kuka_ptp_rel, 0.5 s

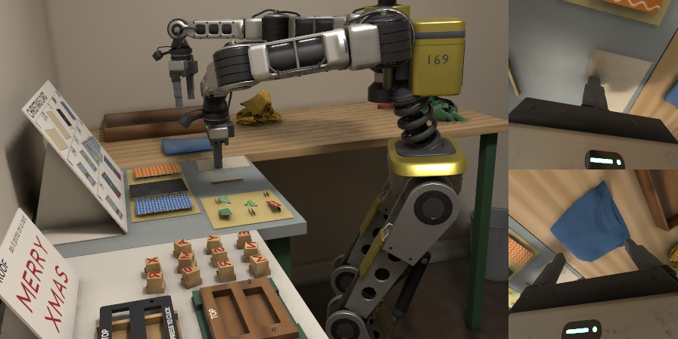R joints 92 15 -89 26 -91 93 -169, 628 -244 147, -1 0 -100, 0 -100 0, 110. L joints 84 13 -103 80 -94 67 -89, 471 -8 12, 5 -13 -99, 37 -92 14, 0. Torso joints 404. Base. Camera 99 1323 419, 19 -94 -30, -98 -19 -5

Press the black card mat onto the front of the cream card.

R: PTP_REL {A1 -0.08, A2 0.16, A3 0.01, A4 0.36, A5 0.00, A6 -0.06, A7 0.20}
L: PTP_REL {A1 4.32, A2 6.42, A3 2.41, A4 -0.74, A5 5.00, A6 6.14, A7 -7.17}
L: GRIP(55.1)
